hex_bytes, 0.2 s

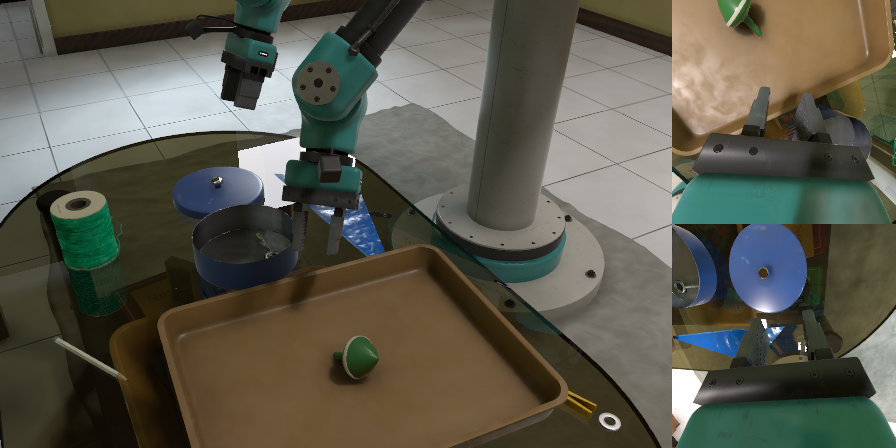R -171 440 1052, -27 92 -29, -55 10 83, 44. L -26 486 678, -12 85 -52, -99 -5 16, 34. Camera 592, 0 56 83, 100 0 0

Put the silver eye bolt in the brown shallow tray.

8008018008008008008966F28E178682F6F1697CF2
